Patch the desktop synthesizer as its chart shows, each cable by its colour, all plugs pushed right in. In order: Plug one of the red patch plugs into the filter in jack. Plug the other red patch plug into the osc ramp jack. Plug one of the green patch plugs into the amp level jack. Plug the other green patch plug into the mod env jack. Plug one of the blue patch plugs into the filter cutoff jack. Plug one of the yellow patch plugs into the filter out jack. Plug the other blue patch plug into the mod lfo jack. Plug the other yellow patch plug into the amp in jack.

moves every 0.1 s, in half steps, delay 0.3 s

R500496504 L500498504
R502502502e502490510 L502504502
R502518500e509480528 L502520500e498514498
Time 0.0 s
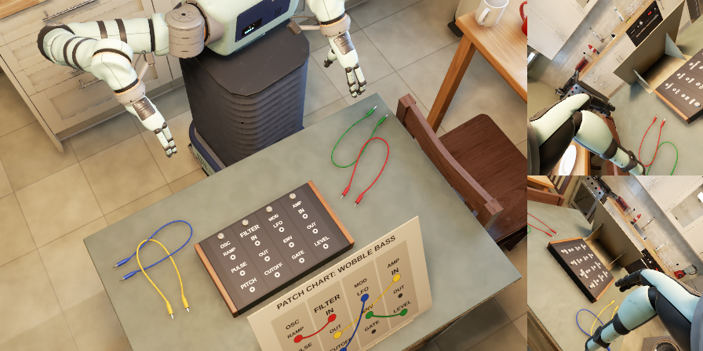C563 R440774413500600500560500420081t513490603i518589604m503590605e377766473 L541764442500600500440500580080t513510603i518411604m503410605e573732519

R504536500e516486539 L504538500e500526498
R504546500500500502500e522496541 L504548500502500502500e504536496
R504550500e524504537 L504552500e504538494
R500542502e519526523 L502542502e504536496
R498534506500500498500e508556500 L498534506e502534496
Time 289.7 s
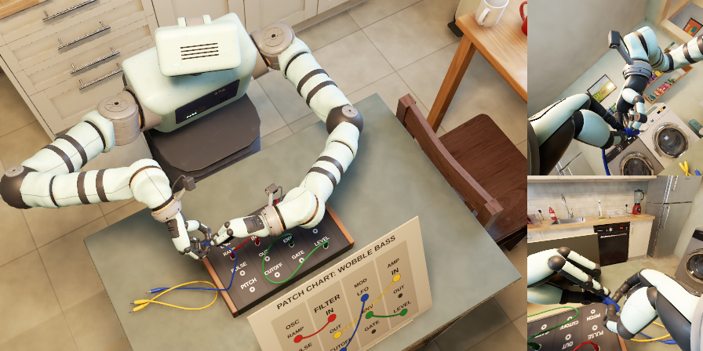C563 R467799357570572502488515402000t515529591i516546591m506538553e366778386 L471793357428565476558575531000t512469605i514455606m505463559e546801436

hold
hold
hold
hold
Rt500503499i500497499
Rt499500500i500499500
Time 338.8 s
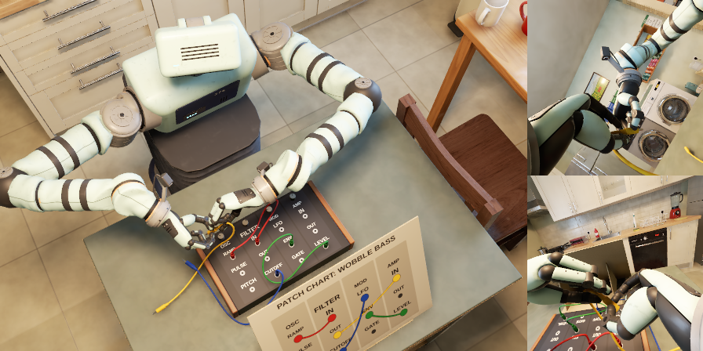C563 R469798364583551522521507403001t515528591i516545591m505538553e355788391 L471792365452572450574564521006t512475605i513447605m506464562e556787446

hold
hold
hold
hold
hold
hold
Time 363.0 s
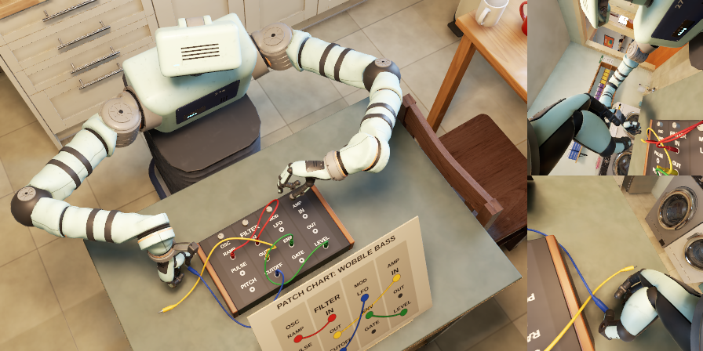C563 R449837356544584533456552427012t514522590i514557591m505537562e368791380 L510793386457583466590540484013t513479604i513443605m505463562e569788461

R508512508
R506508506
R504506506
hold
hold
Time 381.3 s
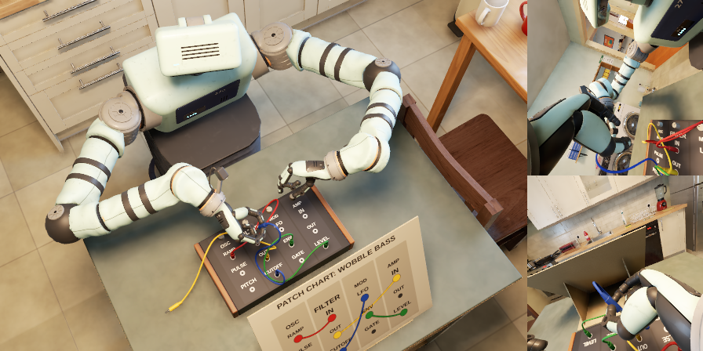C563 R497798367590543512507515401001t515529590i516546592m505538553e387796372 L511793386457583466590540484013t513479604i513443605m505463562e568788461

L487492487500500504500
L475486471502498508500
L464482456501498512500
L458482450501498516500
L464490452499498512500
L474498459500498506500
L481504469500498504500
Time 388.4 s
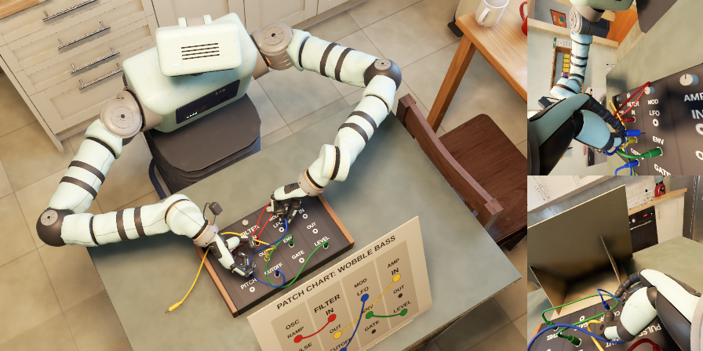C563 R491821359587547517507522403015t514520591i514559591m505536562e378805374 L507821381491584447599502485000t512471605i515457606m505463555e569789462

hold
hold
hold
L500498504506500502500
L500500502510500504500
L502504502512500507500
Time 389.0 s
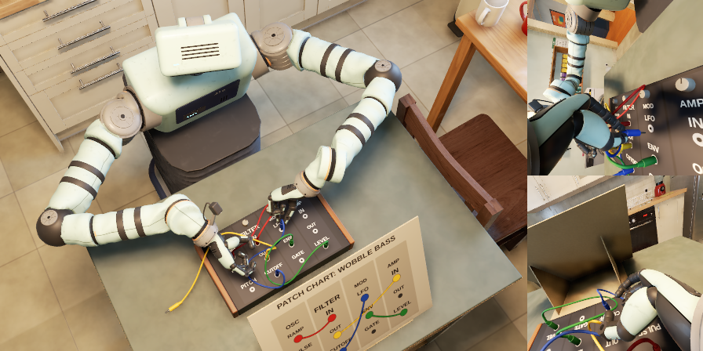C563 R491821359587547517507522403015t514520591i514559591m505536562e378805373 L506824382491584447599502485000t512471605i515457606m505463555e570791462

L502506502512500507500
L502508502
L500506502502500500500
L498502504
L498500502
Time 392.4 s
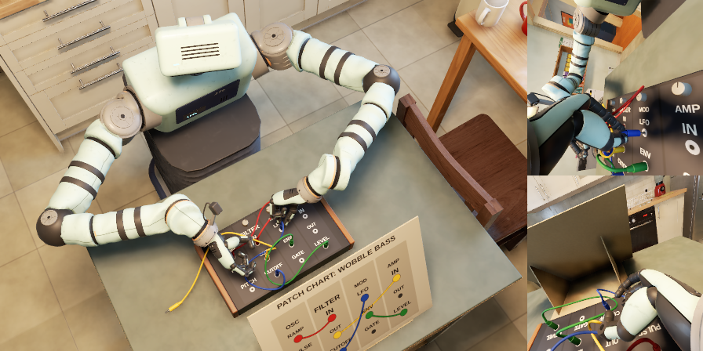C563 R491821359587547517507522403015t514520591i514559591m505536562e378805374 L506827382487589456599508485000t511471605i515457605m505463555e569793460

hold
L500502502
hold
hold
L500504502
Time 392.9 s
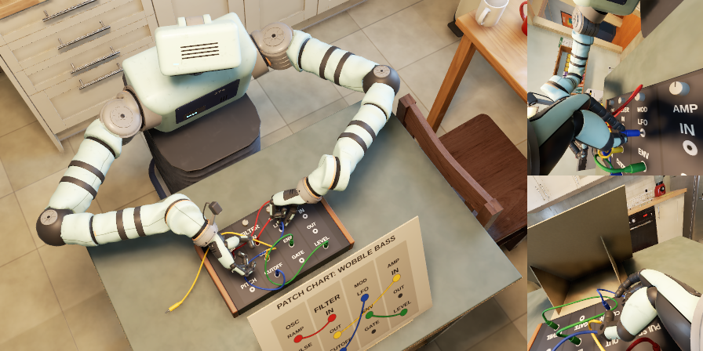C563 R491821359587547517507522403015t514520591i514559591m505536562e378805373 L506828382487589456599508485000t510471605i515457605m505463555e569794460

L500506502
L500508502
L500506502
R500496502 L500504502
hold
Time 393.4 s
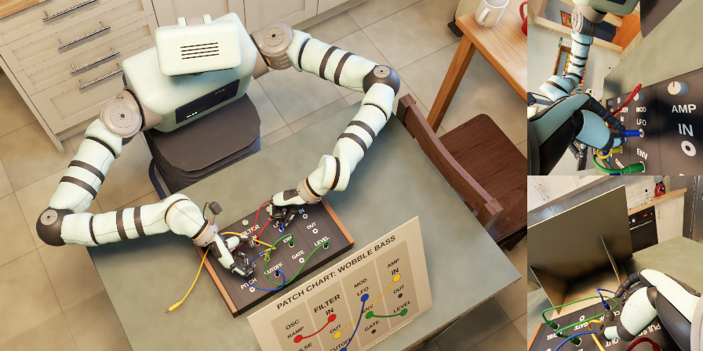C563 R491821359587547517507522403015t514520591i514559591m505536562e378805373 L506829382487589456599508485000t510471605i515457605m505463555e569794460

hold
L500500502m500500499
L502496504t503494498i500504498m500500501
Lt503500499i499495500m500500505
Lt502503500i498489500m500501507
L500496502502500494500t502503500i498487500m500500506
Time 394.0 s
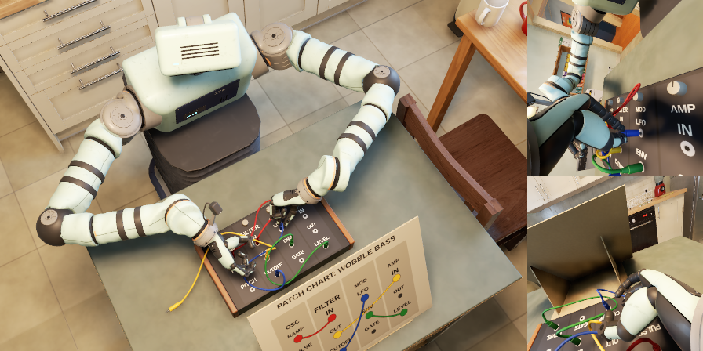C563 R491821359587547517507522403015t514520591i514559591m505536562e378805373 L506829382487589456599508485000t510471605i515457605m505463554e569794460

L500496500506500490500i498489499
L500496498509500488500i499495499
L500496498508500490500i499500500
L500494500504500494500i500501500
hold
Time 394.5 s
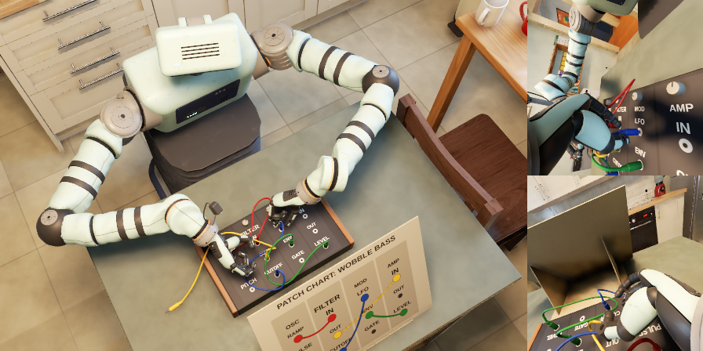C563 R491821359587547517507522403015t514520591i514559591m505536562e378805373 L507829382491591459599503486007t512474604i513446605m505463562e568792459

hold
L498498502t500495500i500504500
hold
Lt500495500i500504500
Lt500495500i501505500
Lt500496500i501505500
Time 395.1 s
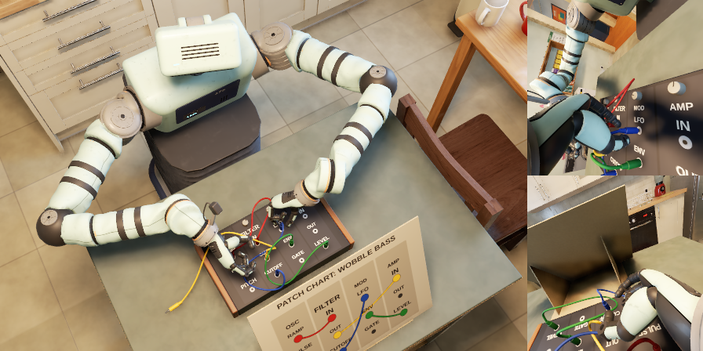C563 R491821359587547517507522403015t514520591i514559591m505536562e378805373 L507829382494592461599500485007t513474605i513447605m505463562e566790457

Lt500495500i501505500
Lt500497499i500503499
Lt501492497i501508497m500500499
Lt501491497i501509497m500500497
hold
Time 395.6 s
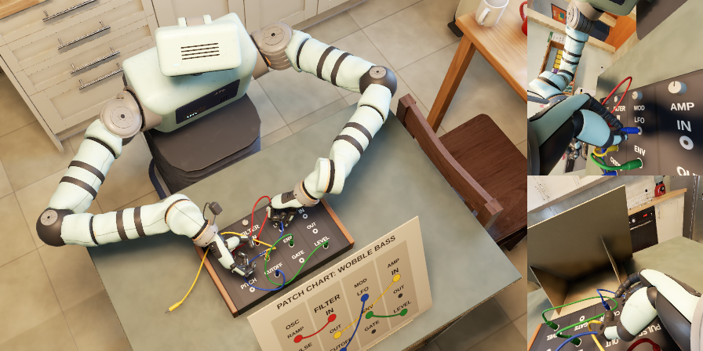C563 R491821359587547517507522403015t514520591i514559591m505536562e378805374 L507829382494592461599500485000t513468605i514452606m505463562e566790457

Lm500500497
Lm500500497
hold
L500500502
L502500502m500500497
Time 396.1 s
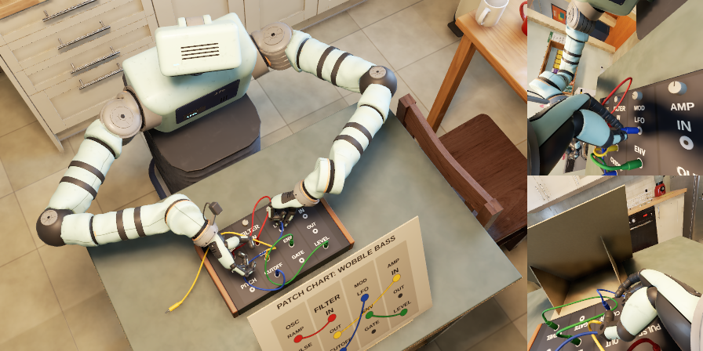C563 R491821359587547517507522403015t514520591i514559591m505536562e378805373 L507829382494592461599500485000t513468605i513453606m505463558e566790457

L502502502
L502506502
L500508502
L500510502
L500514502
L502516500
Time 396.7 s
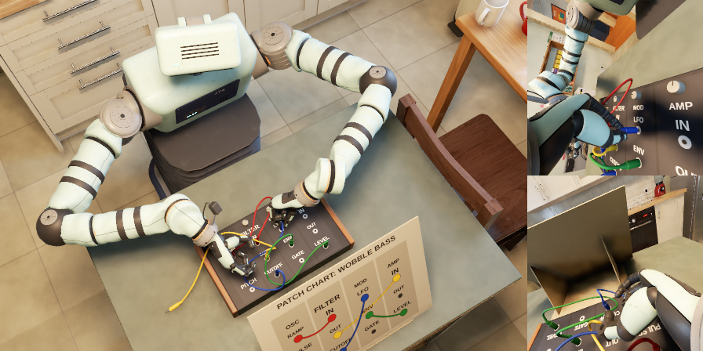C563 R491821359587547517507522403015t514520591i514559591m505536562e378805373 L507829382494592461599500485000t512467605i513453606m505463555e566790457

L502514500
L502514502
hold
hold
R490498498498496504500t500502500i500498501 L502502502
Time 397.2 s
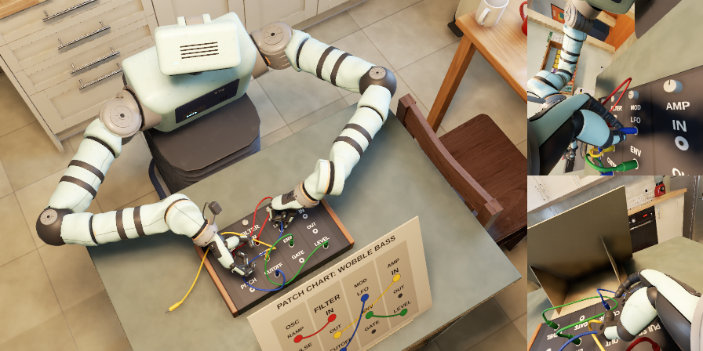C563 R491821359587547517507522403015t514520591i514559591m505536562e378805373 L507831382494592461599500485000t510467604i513453606m505463555e566791457

R480498493494494510500t500503499i500498500 L502496504t503496498i501504498m500500501
R467500487489490518500t500502500 Lt503504500i500496500m500500503
R455504480487484523500t500503499i500497499 Lt502510500i499491500m500502505
R447506478485482525500t499500500i500500501 Lt502511500i499491499m500500506
R445508478485482525500t500499500i500501500 L500494504
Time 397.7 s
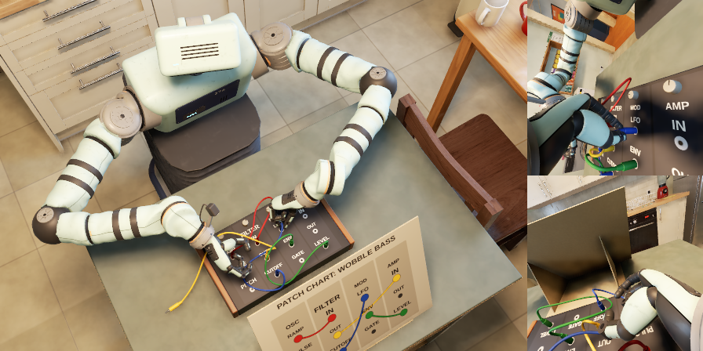C563 R488821357584552518509519402012t514522590i514557592m505536562e376804374 L507831382494592461599500485000t511468604i513452606m505463555e567791457

R447510478485482525500t500499500i500501500 L500490506t500503500i500497500m500499503
R447512478483482527500 L502486510
R447512476483482527500 L503474516
R449514478485482527500 L503462522
R449514478485482527500 L505452524500498500500
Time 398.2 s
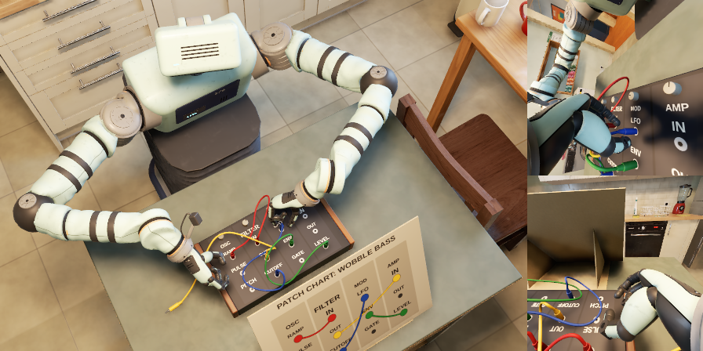C563 R473825350565573522522509403012t514522590i514557591m505536562e367798380 L507830383494592461599500486012t513478604i513443605m505463562e567791457

R449514480483482527500 L507446524498496504500
R449518480483482527500 L513442525496492510500
R451520480485482527500 L521438525493486514500
R453520478485484527500 L525440527493480520500
R453522480485484527500 L529444527491478522500
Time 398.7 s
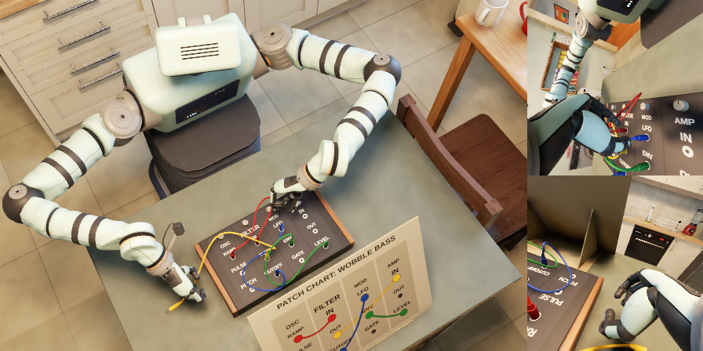C563 R457830343541589518538501407012t514522590i514557591m505536562e361795384 L509819388493591460599502488012t513478604i513443605m505463562e569786462

R455530482485484525500 L531448529489478522500
R459532484487484521500 L533450533489476524500
R468528489489490516500 L532452535491478524500
R480522493494494510500 L531456533491480520500
R490512498 L527464527493486514500
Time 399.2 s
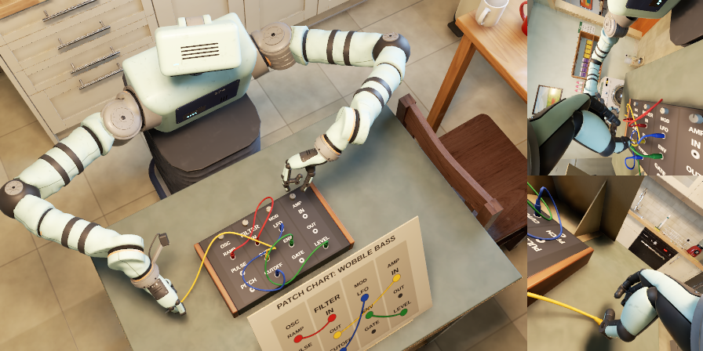C563 R443839337515598509552500415012t514522590i514557591m505536562e358795386 L516803395486585450598520507012t513478604i513443605m505463562e576785478

L519474519496492510500
L508486510
hold
L500498502
hold
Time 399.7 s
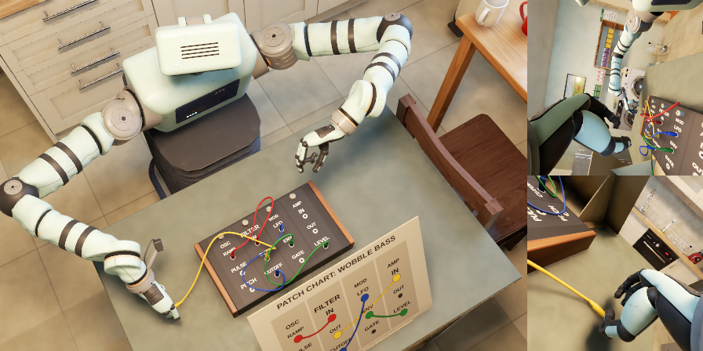C563 R439843335509599506556500417012t514522590i514557591m505536562e357796387 L523794401482580442592535519012t513478604i513443605m505463562e579786493

R500498502
R500510504
R502522504498500502500
R502530504498502502500
R500532504
R500524502e504506492
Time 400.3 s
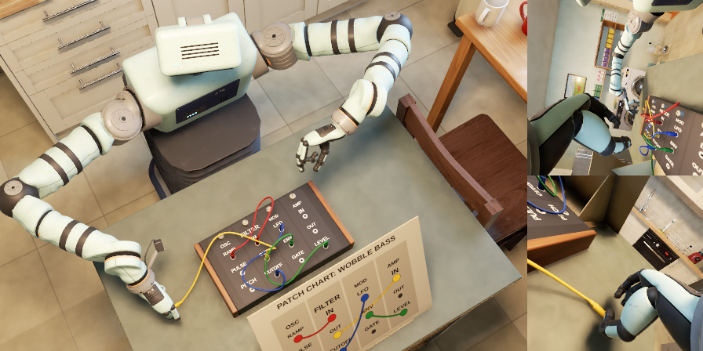C563 R440844335509599506556500417012t514522590i514557591m505536562e357796387 L523794402481580442592535519012t513478604i513443605m505463562e579786494

R500512502
hold
hold
R500498502
hold
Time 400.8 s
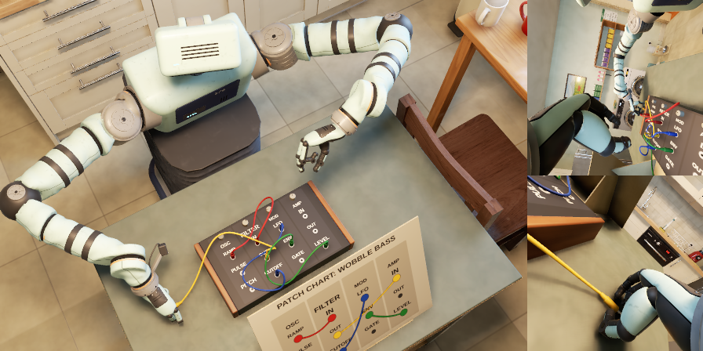C563 R440852335508600505555500416012t514522590i514557591m505536562e357798386 L523794401481580442592535519012t513478604i513443605m505463562e579786494

Rt500502500i500497500
Rt500505500i500495500
R498498502
Ri500495500
Ri501495500
Rt500501500i500495500
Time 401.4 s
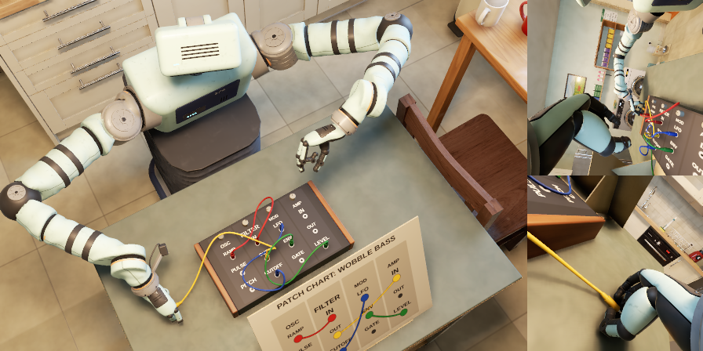C563 R440852335508600505555500416007t514525590i515554592m505536562e357798386 L523794401481580442592535519012t513478604i513443605m505463562e579786494

Rt500502500i500495500
Ri500495500
Rt500499500i500499499
Rt501502499i501498498m500500499
Rt501503498i501497497m500500497
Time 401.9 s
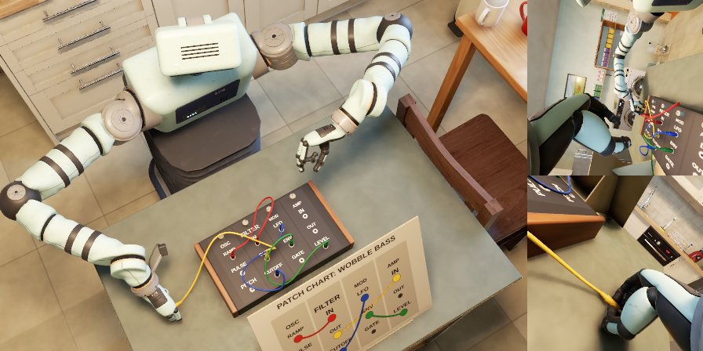C563 R440852335508600505555500416002t514528590i515548592m505536562e357798386 L523794401481580442592535519012t513478604i513443605m505463562e579786494

Rt501505498i501496498
Rm500500497
Ri500497499m500500497
hold
Rt500505498i500496498m500500497
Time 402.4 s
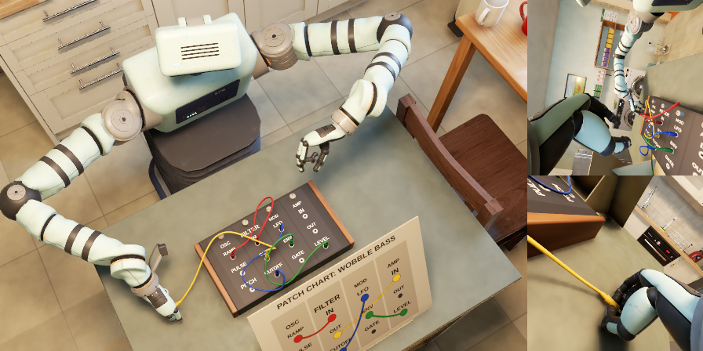C563 R440852335508600505555500416001t515528590i516546591m505536559e357798386 L523794401481580442592535519012t513478604i513443605m505463562e579786494

R502492504t500506498i501495498
R502486504m500500497
R502478504t501506497i501494497
R504472504t501506497m500501498
R504470504
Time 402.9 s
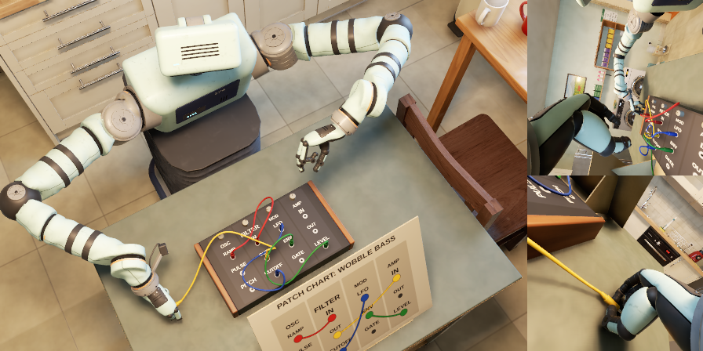C563 R440852336508600505555500416000t514529590i516546591m505536555e357798386 L523794401481580442592535519012t513478604i513443605m505463562e579786494

R502474504
R502484504
hold
hold
hold
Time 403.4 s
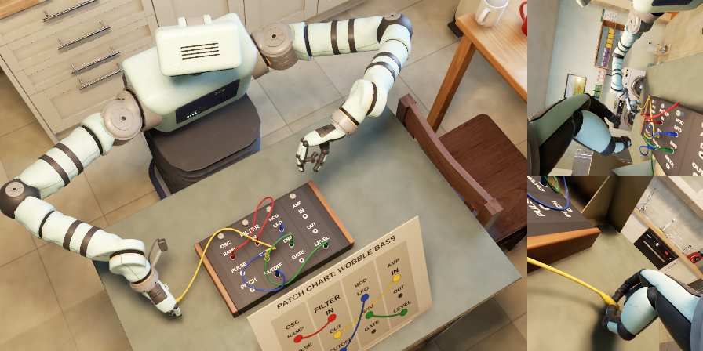C563 R441846336508600505555500416000t514529590i516546591m505537553e357796387 L523794401481580442592535519012t513478604i513443605m505463562e579786494

R504480506502500498500
R508460508504500496500
R511436513510502494500
R519418519517502489500
R525412523521504483500
R527414527525504481500
